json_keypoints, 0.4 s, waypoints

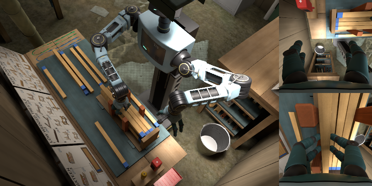R 420 105 177, -1 0 -100, -100 1 1, 19, tips 19 -18 130, 19 17 130, -19 17 131, -19 -18 131. L 332 381 372, 0 0 -100, -5 -100 0, 112, tips 19 66 131, 19 -66 131, -19 -66 131, -19 66 131. Base. Camera 764 591 1414, -35 -35 -87, -77 64 5
{"right": {"points": [420.7, 104.9, 296.8, 439.4, 104.6, 176.7, 400.7, 105.0, 176.9], "thumb": [18.9, -17.8, 130.4], "index": [18.6, 17.2, 130.4], "middle": [-18.6, 17.2, 130.7], "ring": [-18.6, -17.8, 130.7]}, "left": {"points": [332.1, 381.2, 491.9, 328.6, 315.5, 371.9, 335.6, 447.1, 372.0], "thumb": [18.6, 66.1, 131.1], "index": [18.6, -66.0, 131.1], "middle": [-18.6, -66.0, 131.1], "ring": [-18.6, 66.1, 131.0]}, "base": [0.0, 0.0, 0.000]}

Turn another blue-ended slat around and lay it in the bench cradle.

{"right": {"points": [424.3, 109.0, 271.6, 435.9, 109.1, 151.6, 412.1, 109.3, 151.6], "thumb": [18.9, -8.7, 127.2], "index": [18.6, 2.2, 124.4], "middle": [-18.6, 1.6, 124.5], "ring": [-18.6, -1.4, 124.3]}, "left": {"points": [331.8, 381.2, 492.1, 328.4, 315.6, 372.0, 335.3, 447.1, 372.1], "index": [18.6, -66.1, 131.0], "middle": [-18.6, -66.1, 131.0], "ring": [-18.6, 66.0, 131.1]}, "base": [0.0, 0.1, 0.000]}
